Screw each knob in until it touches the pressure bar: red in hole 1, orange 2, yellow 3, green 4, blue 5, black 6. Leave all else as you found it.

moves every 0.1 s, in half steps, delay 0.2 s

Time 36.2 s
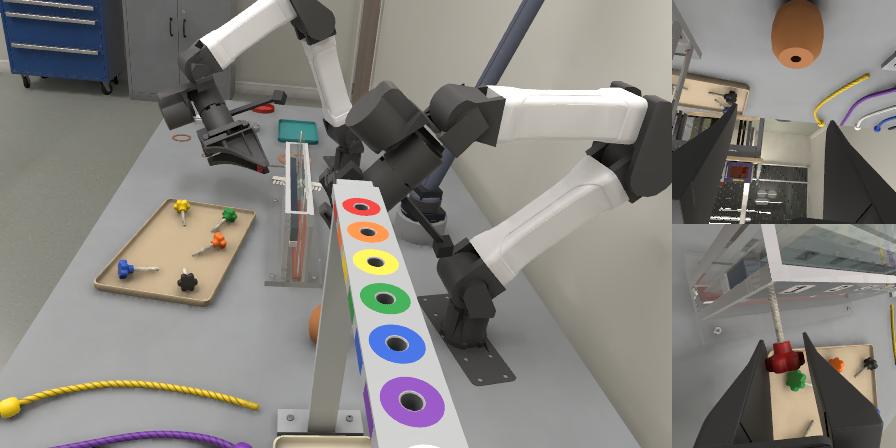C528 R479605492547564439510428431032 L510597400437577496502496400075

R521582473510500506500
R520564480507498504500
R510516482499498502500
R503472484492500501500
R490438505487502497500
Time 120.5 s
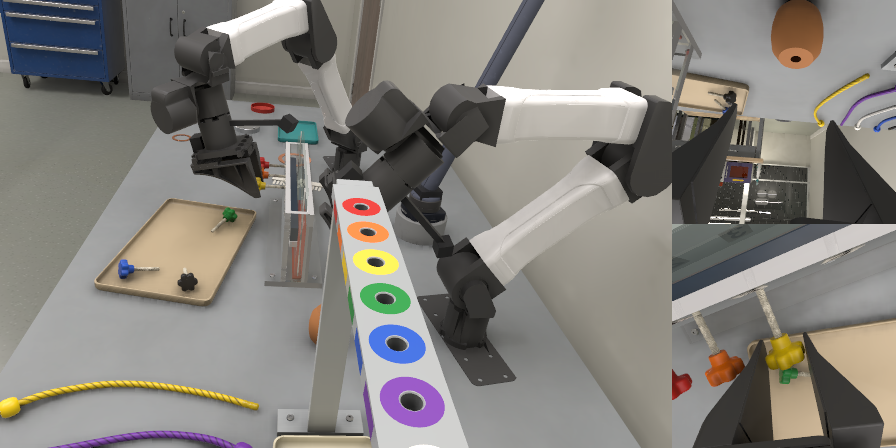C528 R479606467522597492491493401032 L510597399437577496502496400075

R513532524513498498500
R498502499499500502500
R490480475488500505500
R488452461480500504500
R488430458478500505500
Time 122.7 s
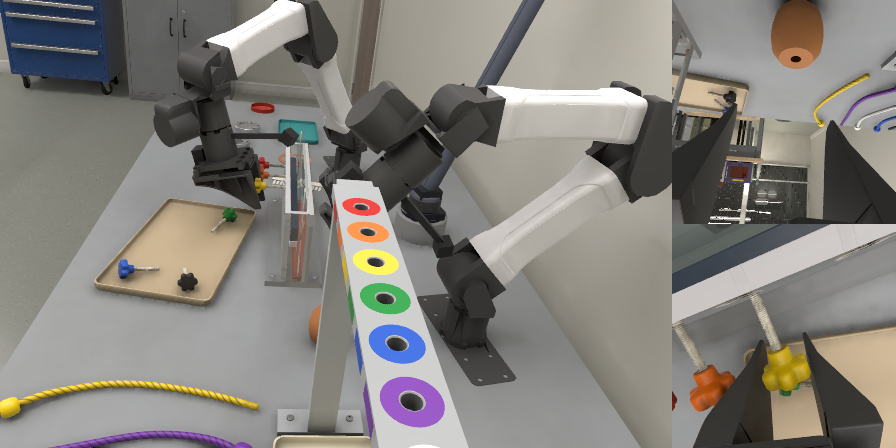C528 R479612466521597491491493401032 L510597399437577496502496400075

R492436467482500503500
R496450483489500501500
R505480504501500498500
R515510526514498496500
R517536541521498497500
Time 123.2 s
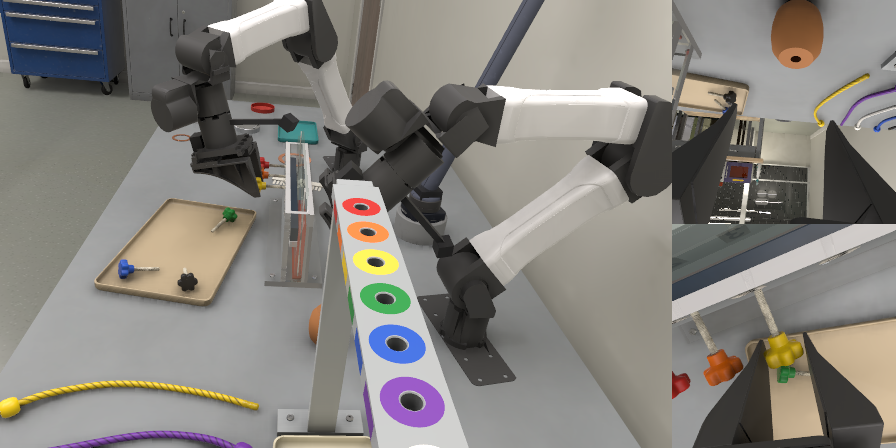C528 R479605466521597489491491401032 L510597399437577496502496400075

R521556549525498495500
R517554541520498496500
R512536523511498499500
R501508498499500502500
R489480472488502505500
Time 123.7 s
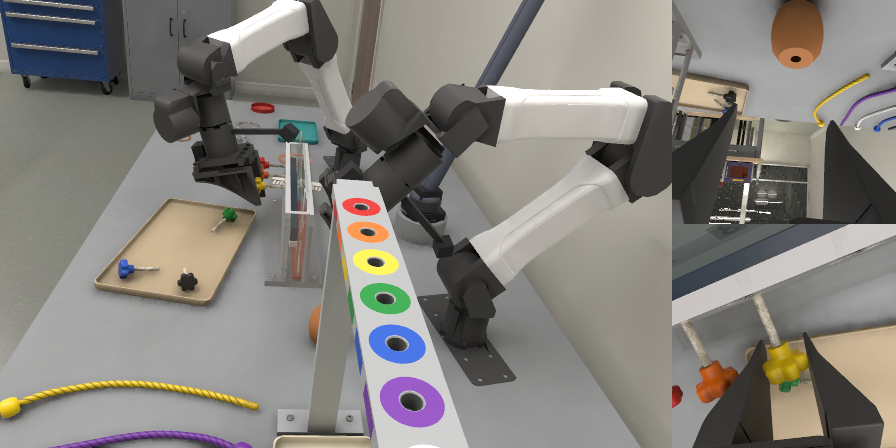C528 R480610467522597492491494401032 L510597399437577496502496400075

R487452457480502504500
R486432454478502505500
R490436465482500503500
R495454478487500502500
R506484505501498498500
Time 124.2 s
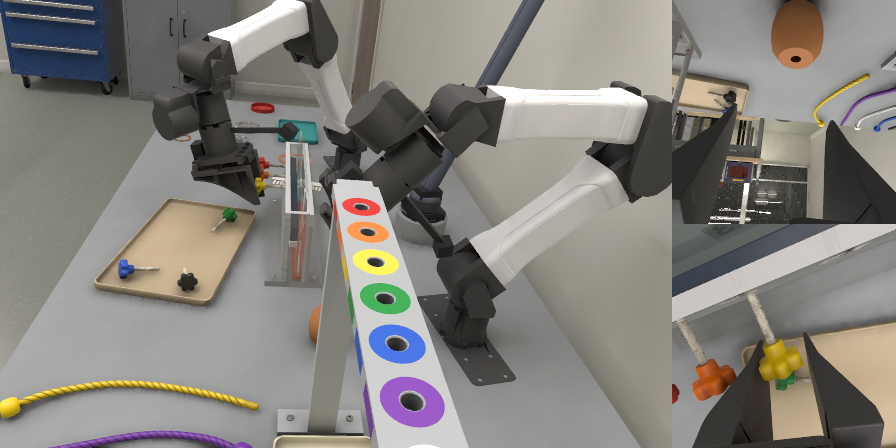C528 R479609465521597489491491401032 L510597399437577496502496400075

R517514530514498496500
R517538541520498496500
R516558546522498495500
R516554537520498496500
R507536522511500499500
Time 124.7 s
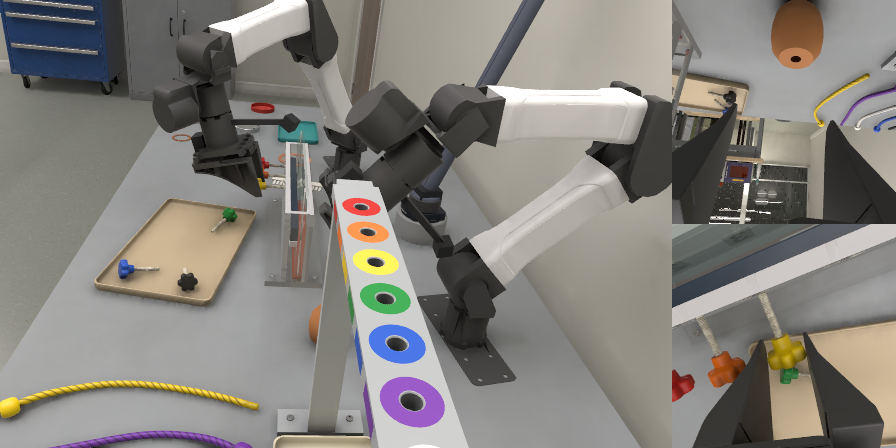C528 R479606467522597492491494401032 L510597399437577496502496400075

R497510495499500502500
R486486473486500504500
R485458459480502504500
R491438455478500505500
R490436465482502503500
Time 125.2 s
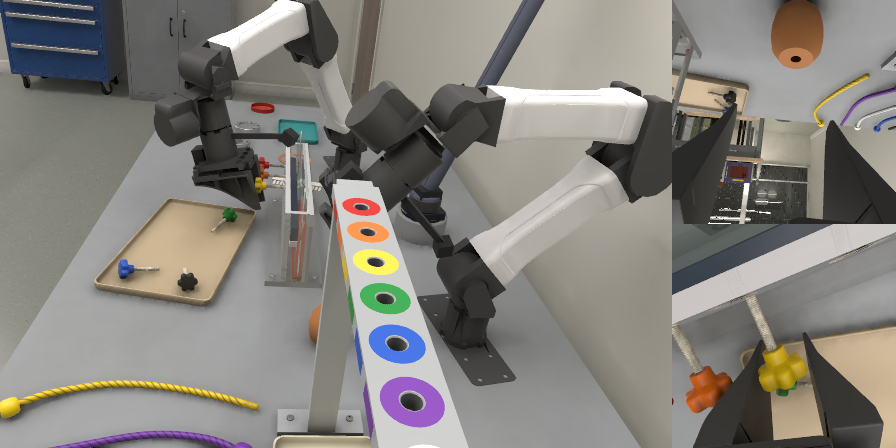C528 R479611466521597490491492401032 L510597399437577496502496400075

R497452482489502501500
R507480504501500498500
R517510530514500496500
R517534541520498496500
R520552551524498494500
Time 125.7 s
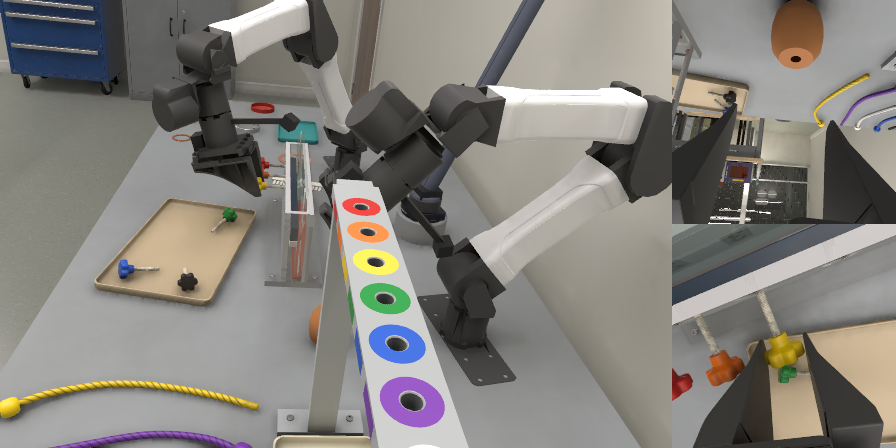C528 R479605466521597491491493401032 L510597399437577496502496400075

R516548540520498496500
R512534520511498499500
R497508497500500500500
R484482473489502504500
R484454457480500504500
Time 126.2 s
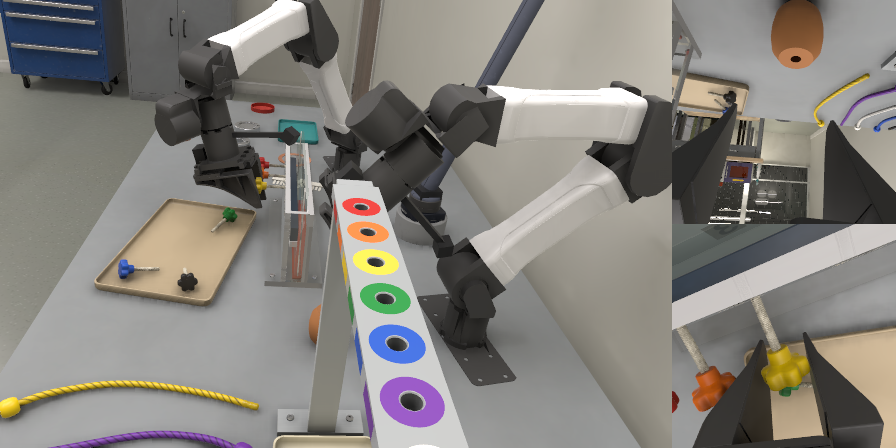C528 R480611467522597492491493401032 L510597399437577496502496400075

R486438454478500505500
R489444467483502501500
R493460478489502501500
R506488502501500498500
R517520530515500495500
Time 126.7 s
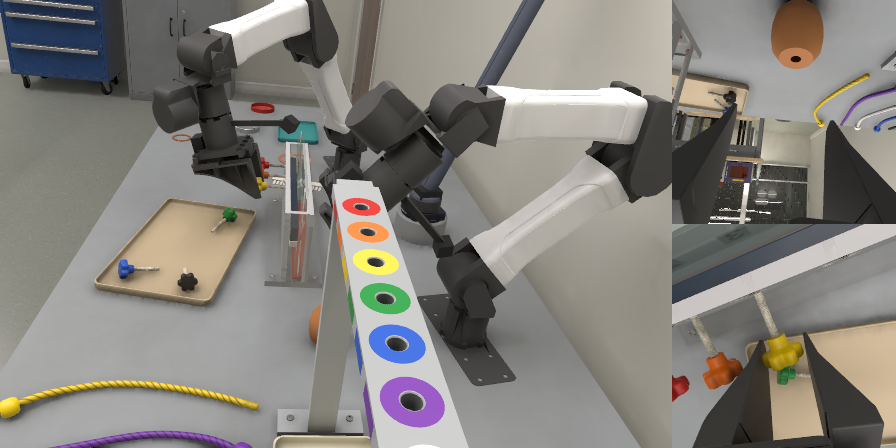C528 R479605466521597489491491401032 L510597399437577496502496400075

R516544543521500494500
R517562548524498494500
R517556538520498496500
R510538522511500499500
R497510497499500502500
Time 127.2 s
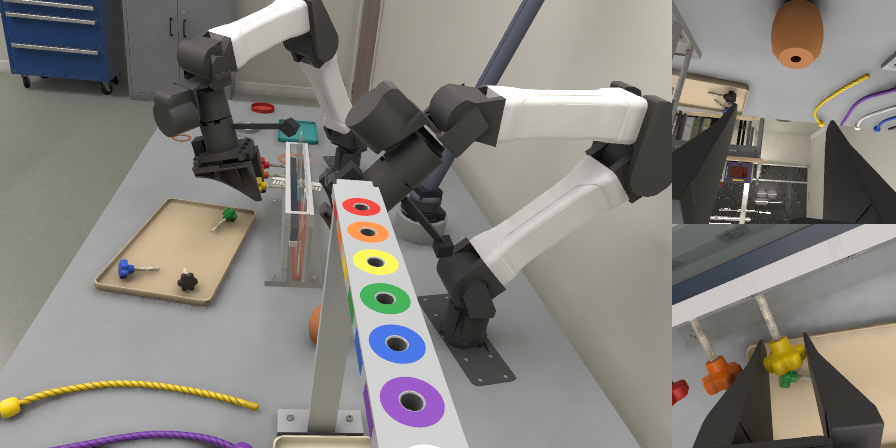C528 R480609467522597492491494401032 L510597399437577496502496400075

R487482476488500505500
R486454461480500504500
R487434457478500505500
R492436467482500503500
R493450478486500501500
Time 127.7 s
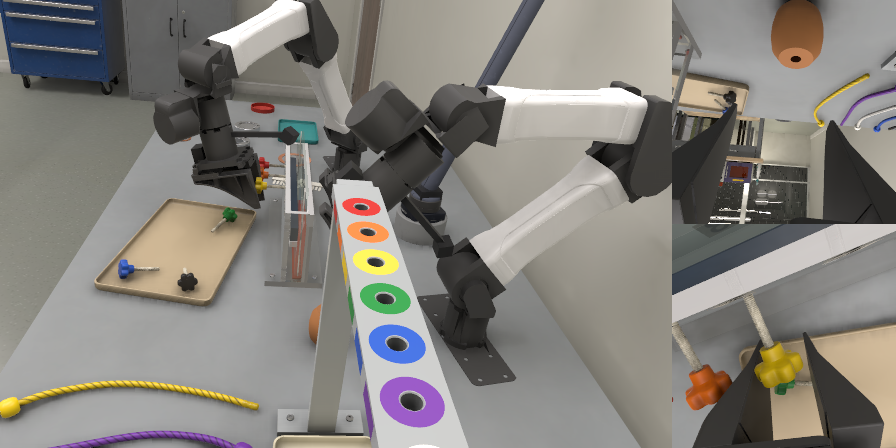C528 R479610465520597489490491401032 L510597399437577496502496400075

R497462476486500501500
hold
R494480476
hold
R498486480489502501500
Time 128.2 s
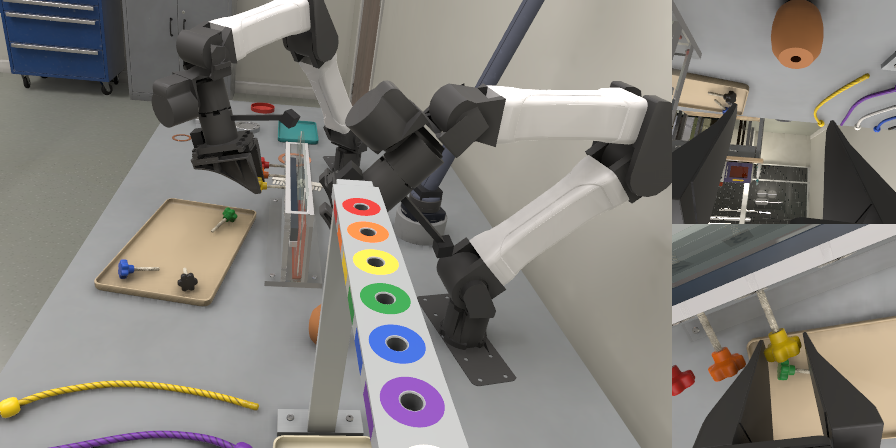C528 R479603466521597490491491401032 L510597399437577496502496400075

R507504504501500498500
R517524530514500496500
R521546544521498494500
R519556548522498495500
R516550540520498496500
R510534525513498498500
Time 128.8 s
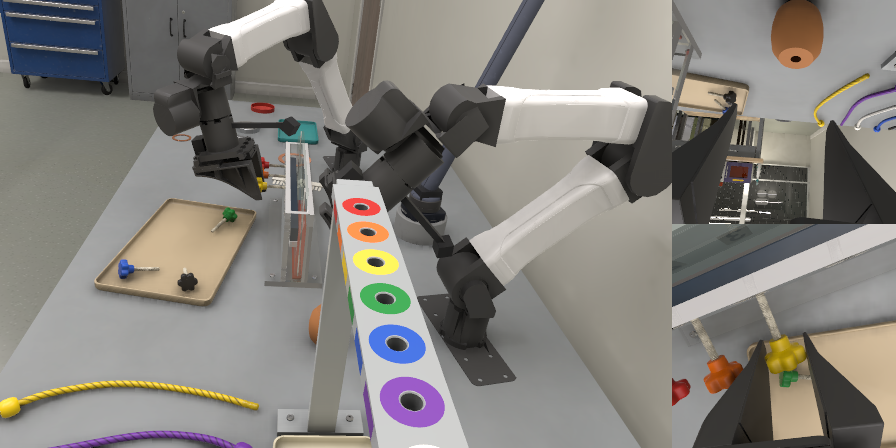C528 R480607467522597492491493401032 L510597399437577496502496400075

R497504497499500502500
R486482473486500504500
R485458459480500504500
R489438457478500505500
R490440465482502503500
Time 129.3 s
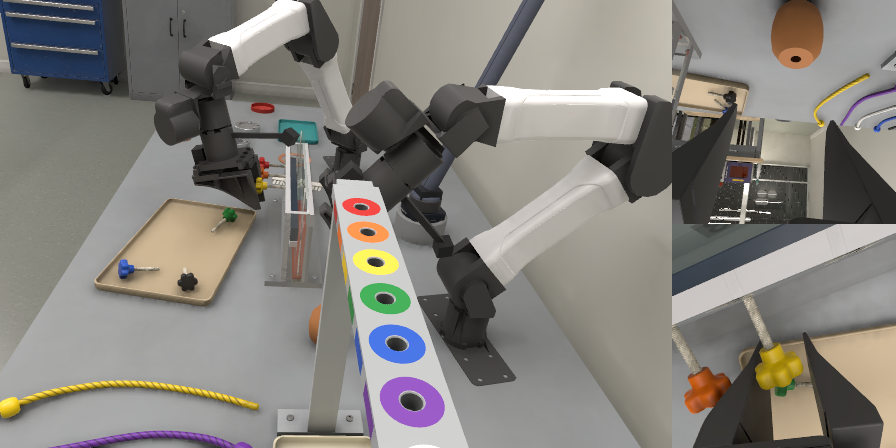C528 R479610465520597489491490401032 L510597399437577496502496400075

R496458480489502501500
R506482502501500498500
R518510526514498496500
R517534538520498496500
R519552548524498494500
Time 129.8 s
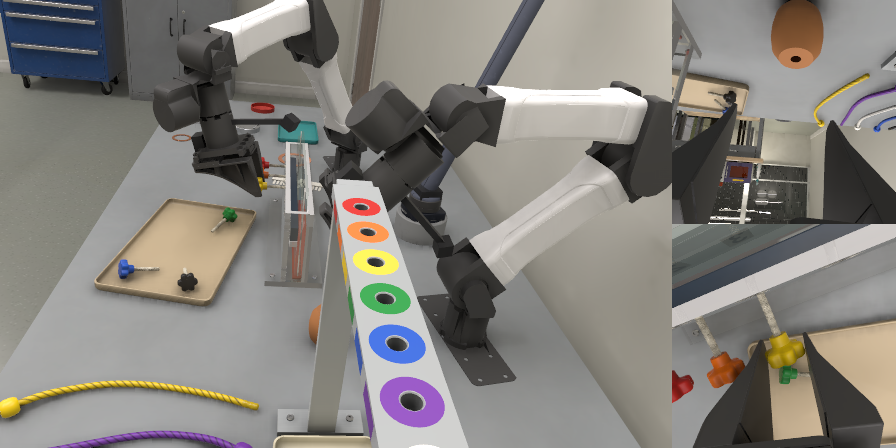C528 R480605466521597491491493401032 L510597399437577496502496400075

R516550540520498496500
R512534520510498498500
R498508499500500500500
R487482476487502502500
R485454459480502504500
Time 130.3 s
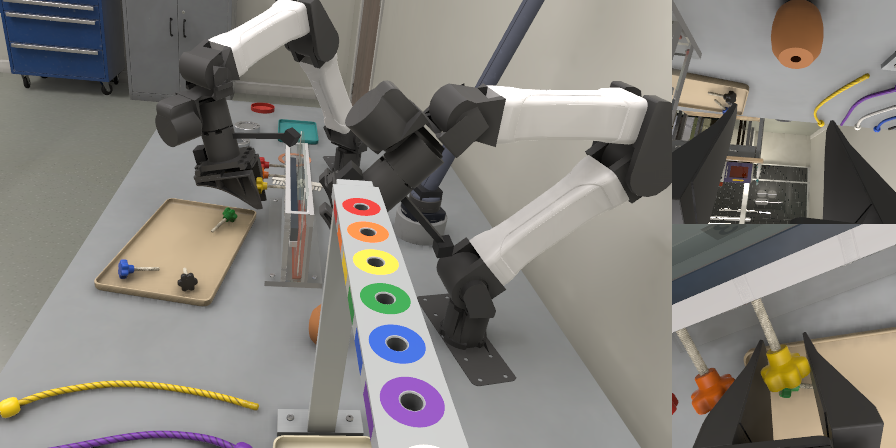C528 R480612467521597491491493401032 L510597399437577496502496400075

R488438453478502505500
R489440464482502503500
R494458479489502501500
R504486501501500498500
R515516526514498496500
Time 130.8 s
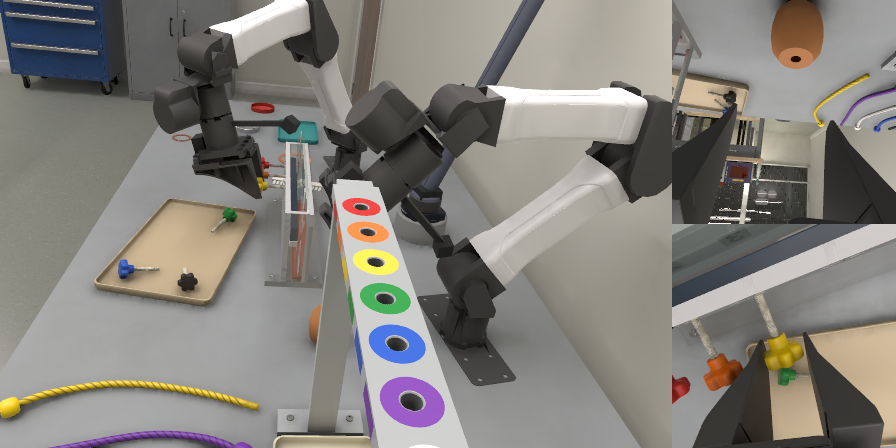C528 R479606466521597490491491401032 L510597399437577496502496400075

R515538541520498496500
R517556548524498494500
R516552537520498496500
R512536520511498499500
R497510495499500502500
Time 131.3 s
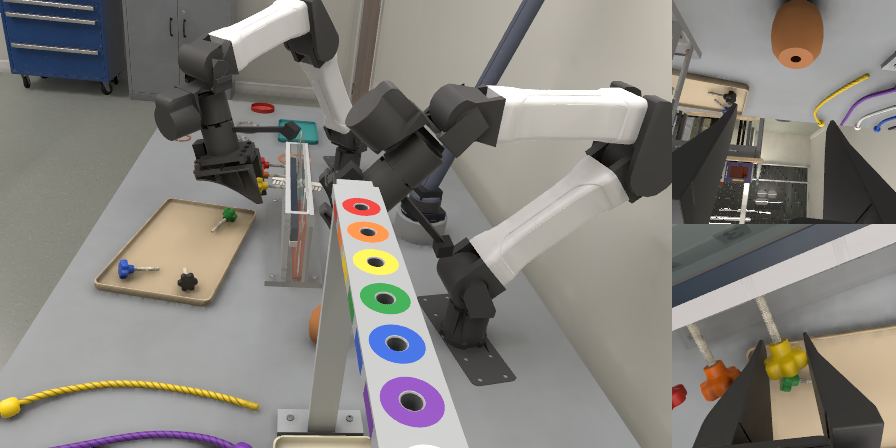C528 R480609467522597492491494401032 L510597399437577496502496400075

R483484470486502504500
R482456456480502504500
R488440453478500505500
R488442461482502503500
R494454474487502500500
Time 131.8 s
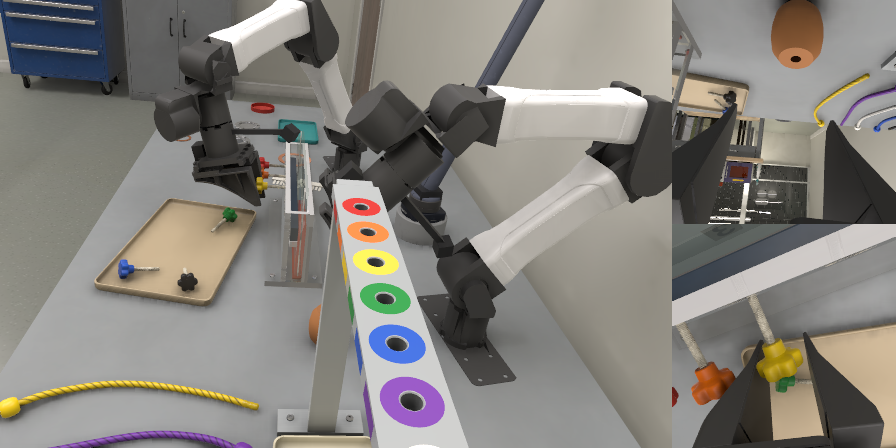C528 R479608465520597489491491401032 L510597399437577496502496400075

R496466473
hold
hold
R508502499498502496500
R518522526514502493500
R522544539519500493500
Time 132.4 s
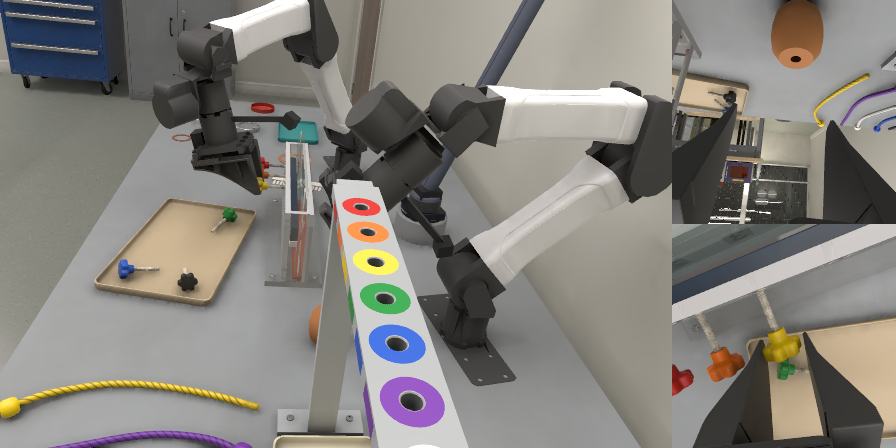C528 R479604466520598491492492401032 L510597399437577496502496400075

R518556547522498493500
R517552538518498494500
R512536520510498498500
R497510497499500502500
R485482474486500507500
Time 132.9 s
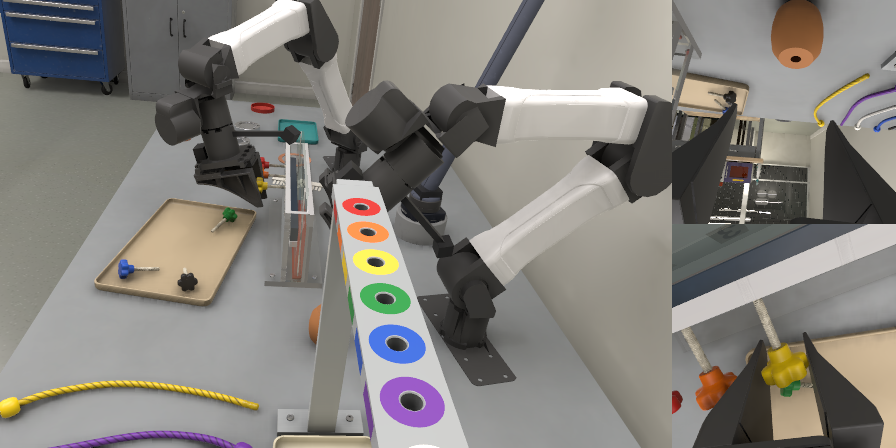C528 R481611467522597492491494401032 L510597399437577496502496400075

R484456460479500506500
R487436457478502505500
R494436466482500503500
R497444476486502501500
R498458477487502500500
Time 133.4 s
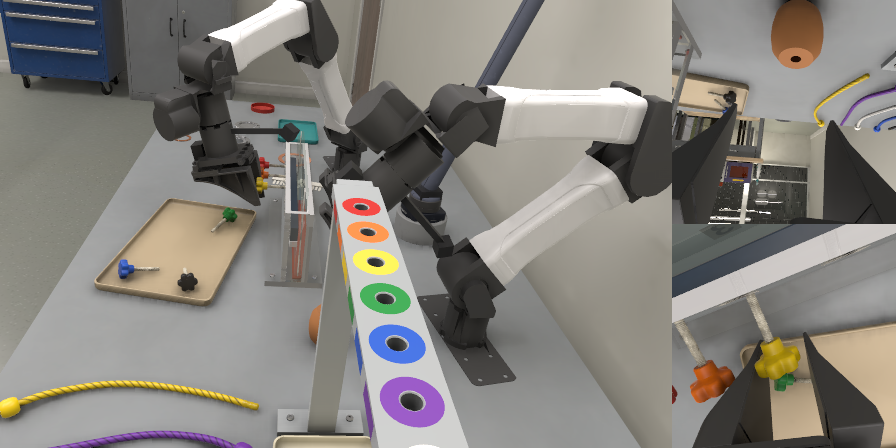C528 R479608465520597489491491401032 L510597399437577496502496400075

hold
hold
hold
R500468479487502500503
R499458483490502499506
R497448492491498498500
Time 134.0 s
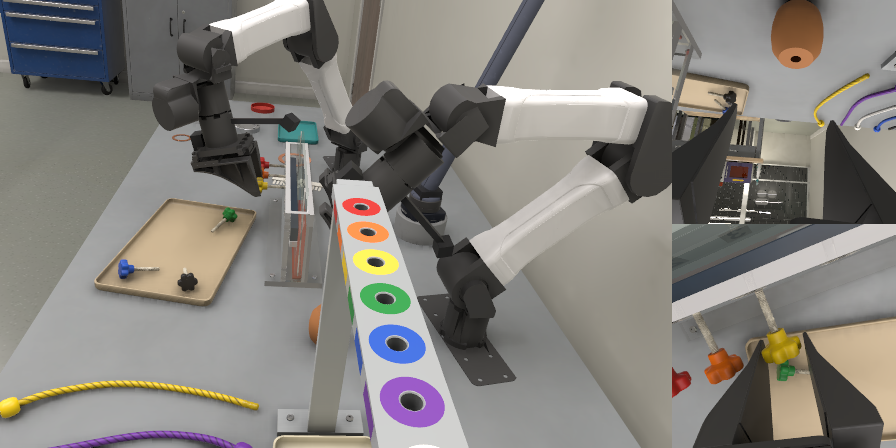C528 R479605466520598490492492401032 L510597399437577496502496400075

R496446507493492496500
R489452519488482495500
R481466528484476497500
R481472541483472496500
R482472545483470496500
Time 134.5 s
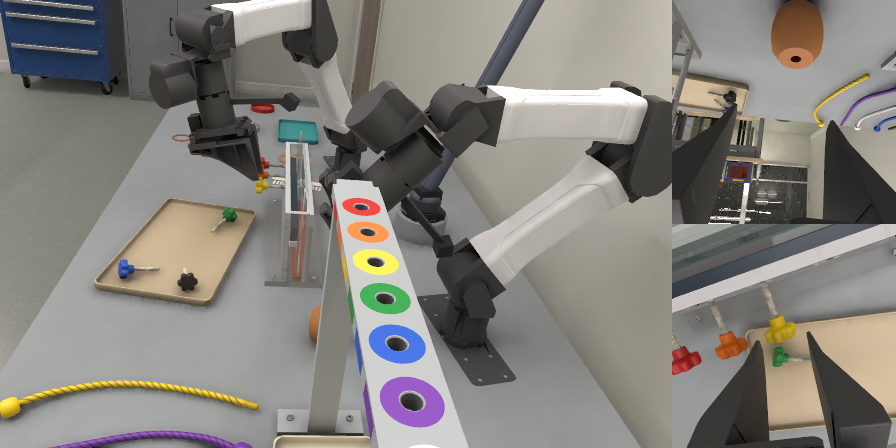C528 R476596466519597486498486401038 L510597399437577496502496400075

R488476542483468499500
R493484533487466500500
R498500524494464500500
R498514514500462503500
R498528509507464504500
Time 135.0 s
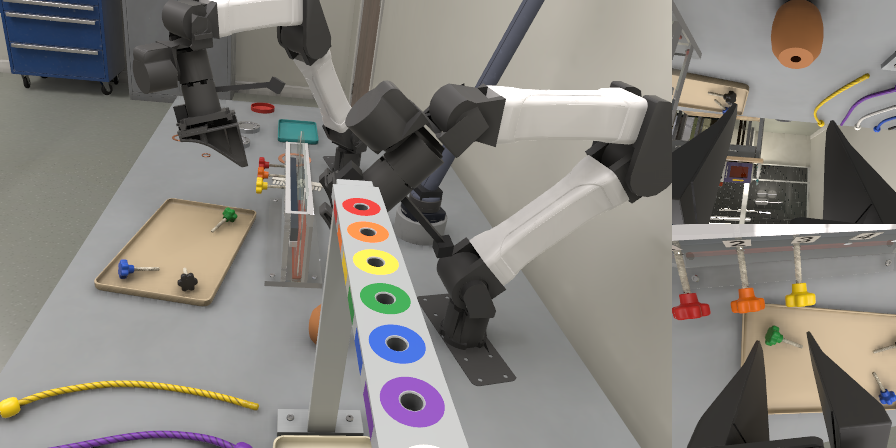C528 R470594473522595478522473406038 L510597399437577496502496400075

R501540508514462502503
R503544508516460500500
R506544508516458500500
R510540513516458500500
R508538515517458499500
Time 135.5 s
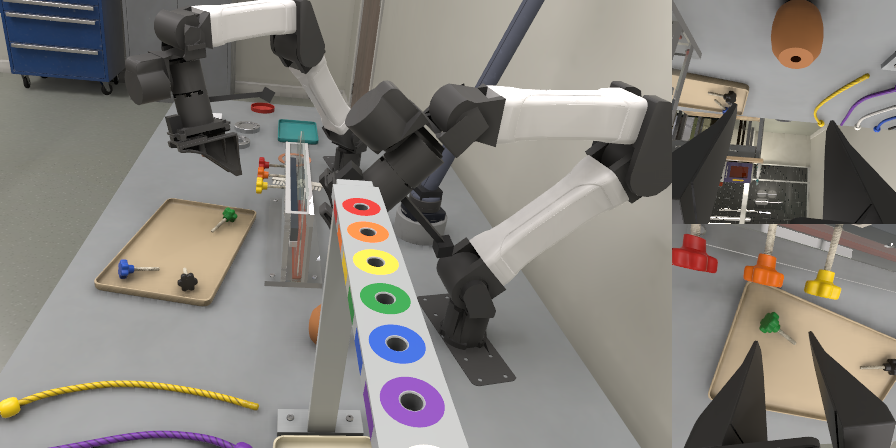C528 R466601472520596482551475418041 L510597399437577496502496400075

R507536514517460499500
R507538514517460499500
R509536518518460497500
R507532516520462496500
R510524516518470494500
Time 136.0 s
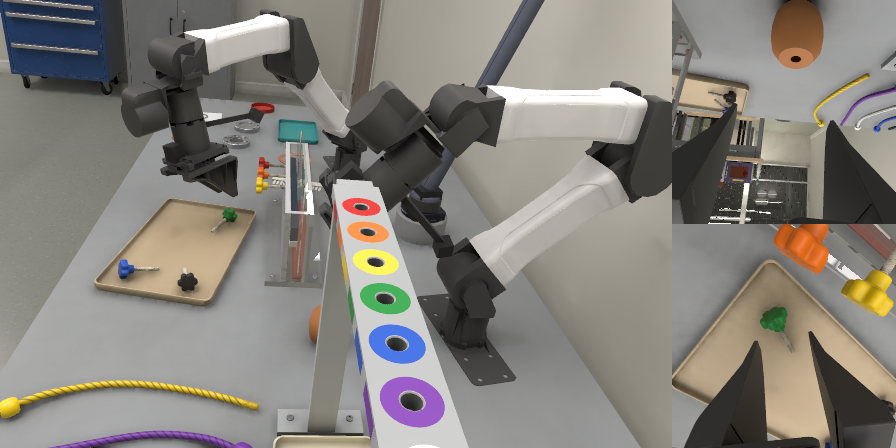C528 R464610470517598492576482438041 L510597399437577496502496400075

R516516521519478493500
hold
R524498531
R525496535518496489500
R525496535
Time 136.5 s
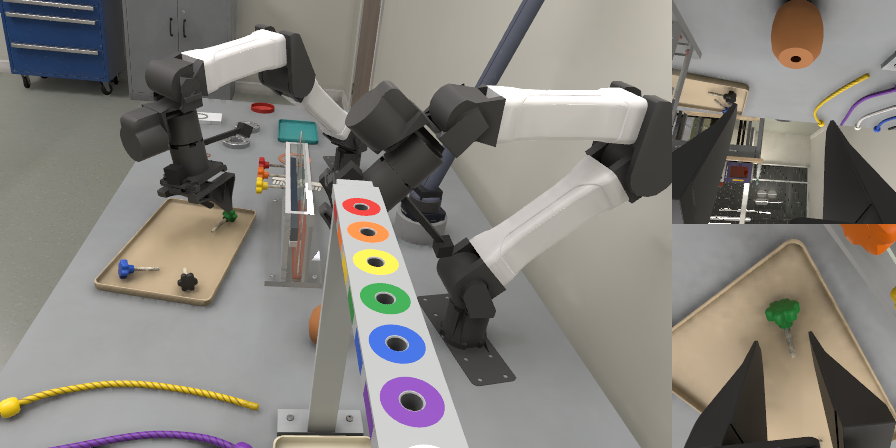C528 R461617467513599498588487454041 L510597399437577496502496400075

hold
R524498534
R519506524514496493500
R514516514508496497500
R522528521511496493500
R524534528512496492500
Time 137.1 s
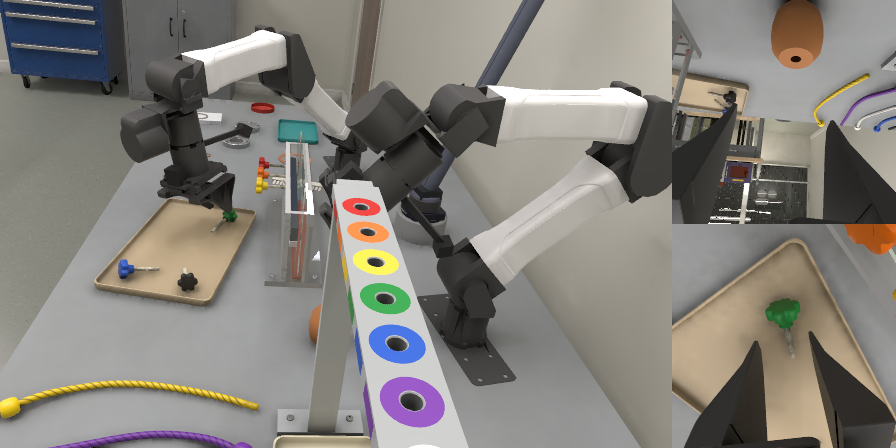C528 R462617467513599498588487455041 L510597399437577496502496400075

R519530524511494493500
R512524513507494498500
R508516506504496501500
R506514505503496500500
R506514505504498498460
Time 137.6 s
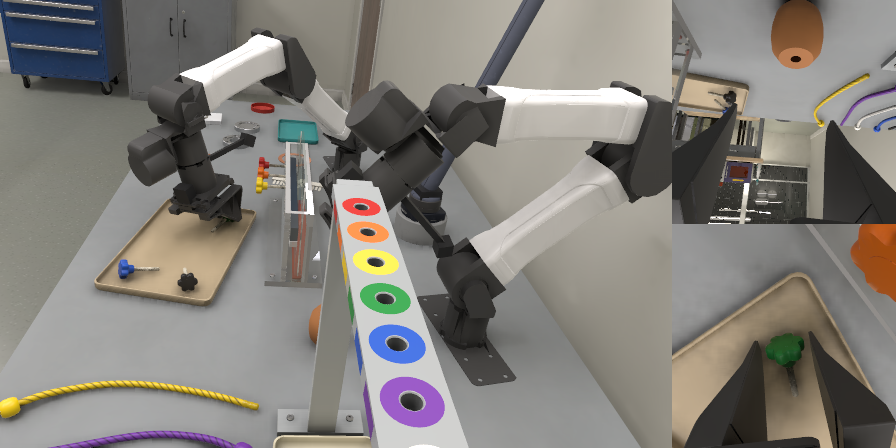C528 R465624471518598506588486455041 L510597399437577496502496400075

hold
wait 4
R500504497499498502500
R495494490496498505500
R487476481492496506500
R481460470485492511500
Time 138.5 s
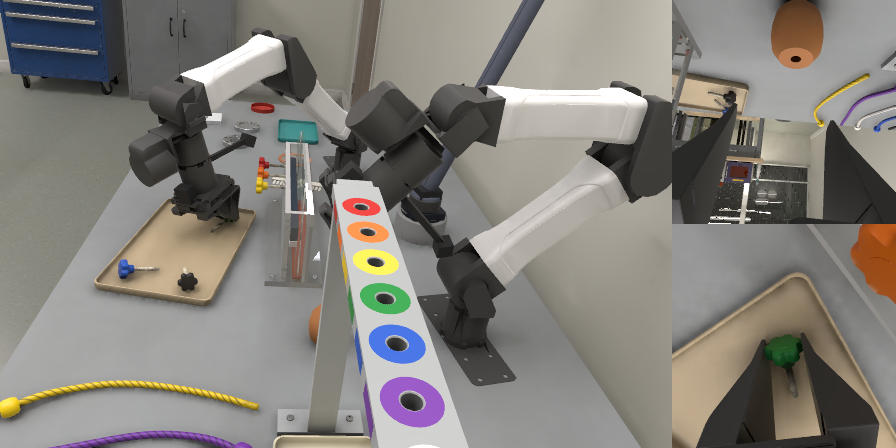C528 R465624471518598506589487456028 L510597399437577496502496400075

R482454469484482513500
R491462479488472511500
R498466487491464508500
R499464492492460509500
R501462493491458511500
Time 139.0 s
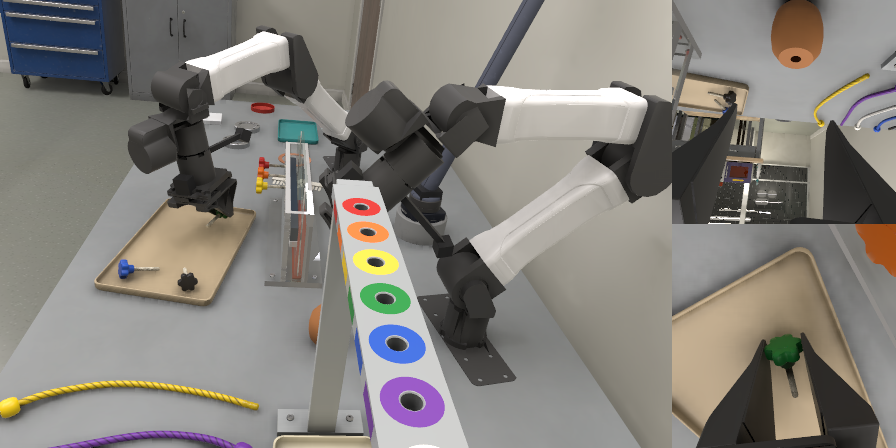C528 R463619467512599501594489467028 L510597399437577496502496400075

R501462493491456511500
R504468495495456509500
R504474495498458509500
R505478497498458509500
R505478497498458509500
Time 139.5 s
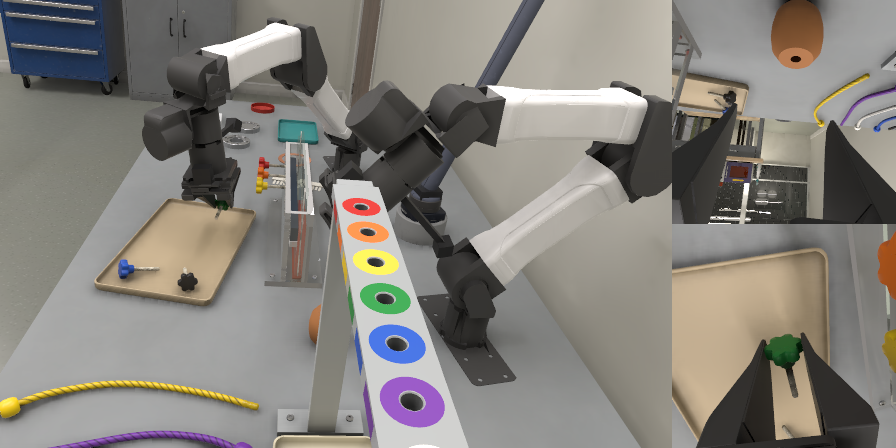C528 R463613465507600499600493500028 L510597399437577496502496400075

R499478492498458509500
R493480486497456510500
R487484481498456512500
R484486479500458513500
R481488473500458513500
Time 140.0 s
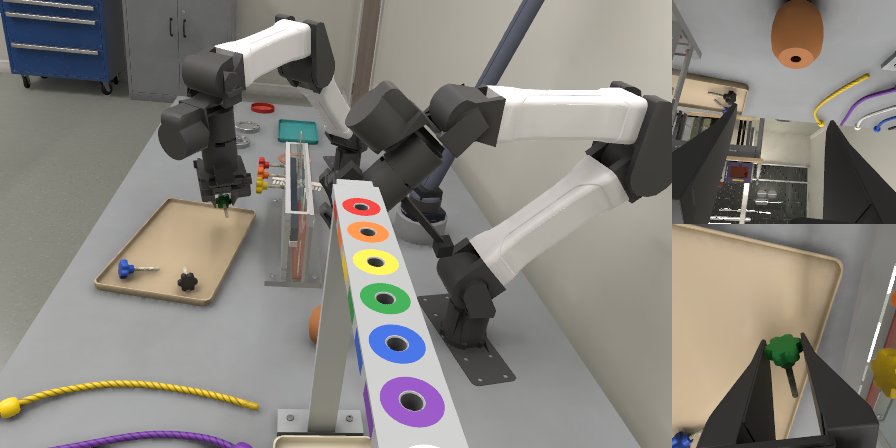C528 R464612464503600501595497530028 L510597399437577496502496400075

R479492469500458513500
R479500469502458513500
R482510472507458511500
R483514470508458509500
R483512467507458511500
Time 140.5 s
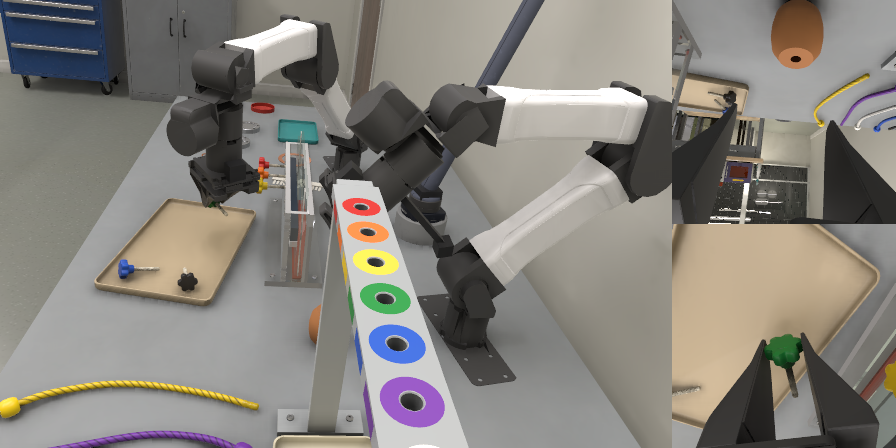C528 R460609459494600501581505559028 L510597399437577496502496400075

R486506464507458511500
R487502463508458512500
R487502463508458512500
R489506467509460511500
R490508468509460511500
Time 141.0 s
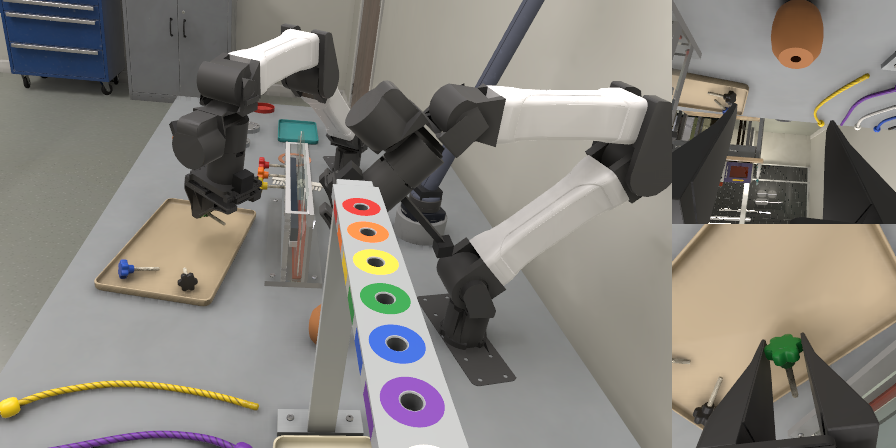C528 R456610452485599503554506584028 L510597399437577496502496400075

R491508464509458511500
R493506462511458512500
R494508464512460510500
R495516469512466508500
R494526476513472506500
